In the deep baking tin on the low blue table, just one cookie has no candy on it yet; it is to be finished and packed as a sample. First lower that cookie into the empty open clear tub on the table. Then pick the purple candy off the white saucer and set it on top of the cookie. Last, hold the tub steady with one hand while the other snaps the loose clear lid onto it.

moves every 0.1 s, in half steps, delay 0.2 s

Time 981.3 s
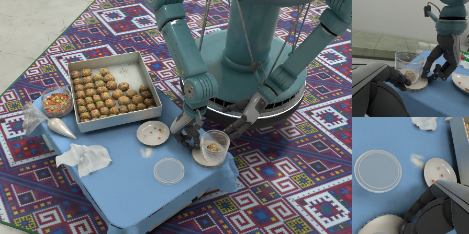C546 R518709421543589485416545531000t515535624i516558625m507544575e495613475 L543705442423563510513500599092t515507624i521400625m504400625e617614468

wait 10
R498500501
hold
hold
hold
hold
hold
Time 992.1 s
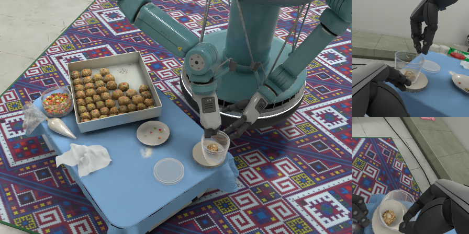C546 R528688418500596530520529406000t515539624i516556625m507544571e468603463 L543705442423563510513500599092t515507624i521400625m504400625e617614468

R515506497500468497500
R510506497499472498500
R509504499500474500500
R509502499500480500500
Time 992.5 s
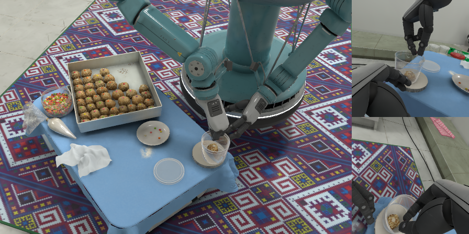C546 R531689418494596529543529414000t515539624i516556625m507544571e469601459 L543705442423563510513500599092t515507624i521400625m504400625e617614468

R507502500502488499500
R503502500502494499500
hold
hold
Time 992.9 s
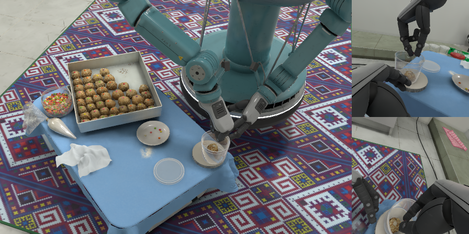C546 R533690418491595528553529420000t515539624i516556625m507544571e470600456 L543705442423563510513500599092t515507624i521400625m504400625e617614468

hold
R500508500
R500516500
R500520500
R500520500
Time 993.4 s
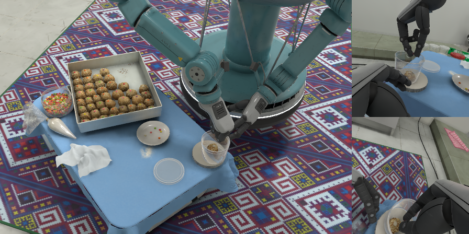C546 R533691418491595529554529421000t515539624i516556625m507544571e471601456 L543705442423563510513500599092t515507624i521400625m504400625e617614468

R500518500
R500516500498502501500
R501512502e506500498
R500512500
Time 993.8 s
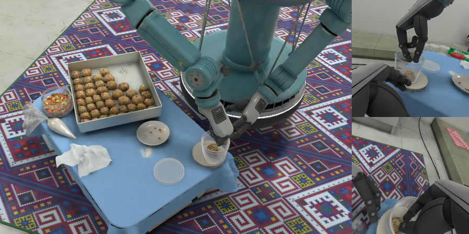C546 R533695418491595528553529421000t515539624i516556625m507544571e474602457 L543705442423563510513500599092t515507624i521400625m504400625e617614468

R499512498t499501499
R501512502
R501510502
R500510500
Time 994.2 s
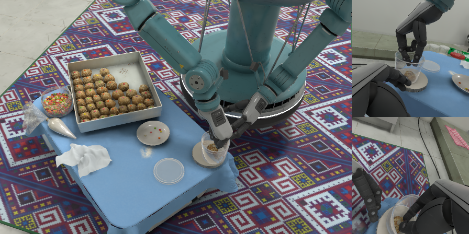C546 R533698418491596528553528420000t515538624i516556625m507544571e475602456 L543705442423563510513500599092t515507624i521400625m504400625e617614468

R499510498
R500506500
R500504500
R500504500t501502500i500498499
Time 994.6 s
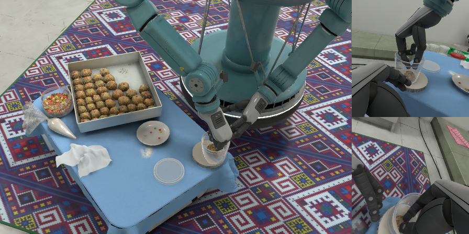C546 R533700418491596528553528420000t514538624i516556625m507544571e477603456 L543705442423563510513500599092t515507624i521400625m504400625e617614468

hold
R500502500
hold
hold
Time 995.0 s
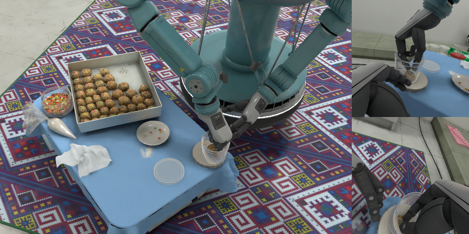C546 R533700418491596528553528420000t515538624i516556625m507544571e477603456 L543705442423563510513500599092t515507624i521400625m504400625e617614468

hold
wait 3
R500502500499500498500
R500504500
hold
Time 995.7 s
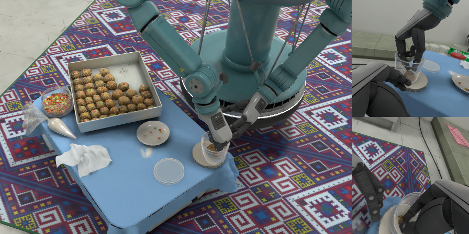C546 R533701418491596528553528420000t515538624i516556625m507544571e477603456 L543705442423563510513500599092t515507624i521400625m504400625e617614468

R500502500
hold
hold
hold
R500500500499500498500
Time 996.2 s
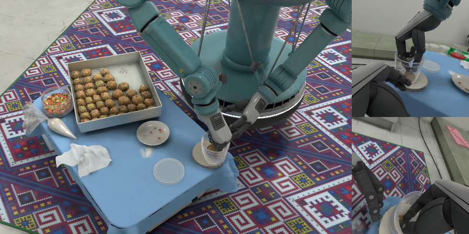C546 R533701418492596527553528420000t515538624i516556625m507544571e477603456 L543705442423563510513500599092t515507624i521400625m504400625e617614468

R500502500
R500502500496500498500
R500502500
hold
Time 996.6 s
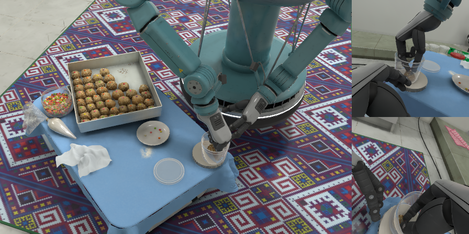C546 R533701418493596526553526419000t515538624i516556625m507544571e477603457 L543705442423563510513500599092t515507624i521400625m504400625e617614468

hold
hold
hold
hold
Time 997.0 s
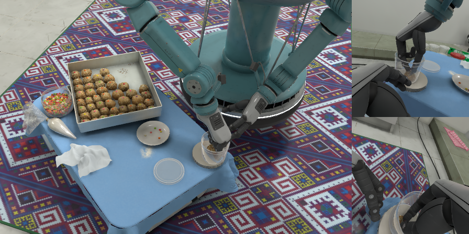C546 R533702418493596525553525419000t515538624i516556625m507544571e477603457 L543705442423563510513500599092t515507624i521400625m504400625e617614468

hold
R500502500499500498500
hold
R500502500497500500500
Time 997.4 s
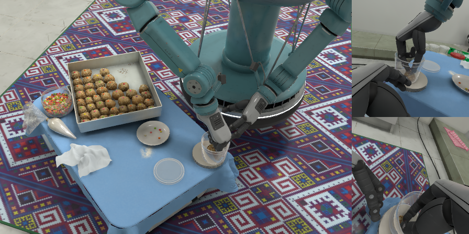C546 R533702418493597525554525419000t515538624i516556625m507544571e477604458 L543705442423563510513500599092t515507624i521400625m504400625e617614468

R500502500497500500500
hold
hold
hold
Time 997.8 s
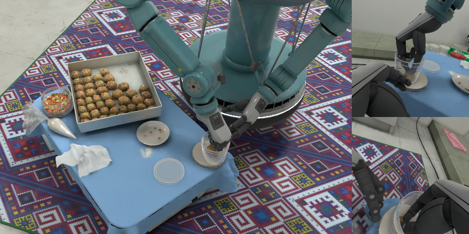C546 R533702418494597524554523419000t515538624i516556625m507544571e477604458 L543705442423563510513500599092t515507624i521400625m504400625e617614468

Rt500501500i500499500
Rt500499500i500500501
Ri500501500
Rt500499500
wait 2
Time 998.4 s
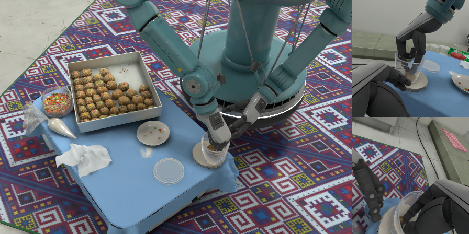C546 R533702418494597524554523419000t515538624i516557626m507544571e477604458 L543705442423563510513500599092t515507624i521400625m504400625e617614468

Rt500498500
hold
hold
hold
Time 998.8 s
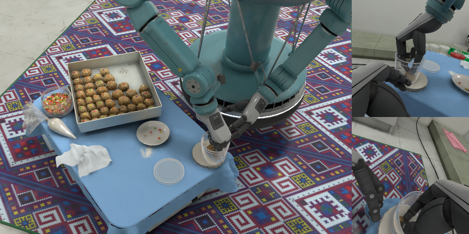C546 R533702418494597524554523419000t515538624i516557625m507543571e477604458 L543705442423563510513500599092t515507624i521400625m504400625e617614468

Rt500497501
Rm500500504
Rt501500500i500499500m500500503
Rm500500501
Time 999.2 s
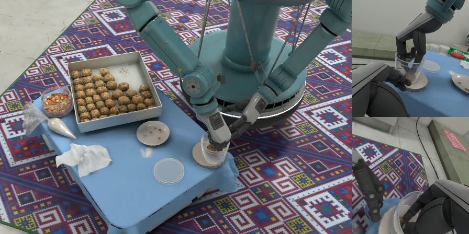C546 R533702418494597524554523419000t515538624i516557625m507543571e477604458 L543705442423563510513500599092t515507624i521400625m504400625e617614468

hold
Ri500498499
hold
Rm500501500
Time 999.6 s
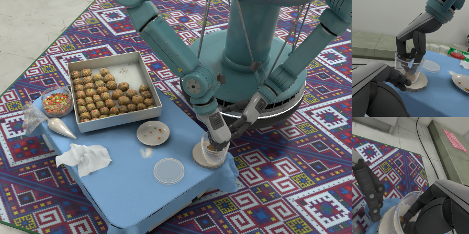C546 R533702418494597524554523419000t515539624i516557625m507543572e477604458 L543705442423563510513500599092t515507624i521400625m504400625e617614468

Ri500499500
hold
hold
Ri500499500
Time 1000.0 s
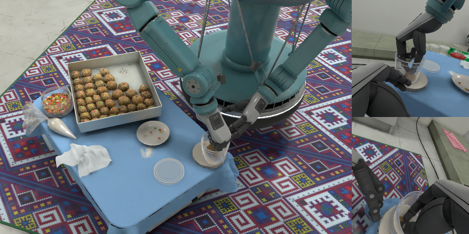C546 R533702418494597524554523419000t515539624i516557625m507543571e477604458 L543705442423563510513500599092t515507624i521400625m504400625e617614468

hold
Rt500499500i500501500
hold
hold
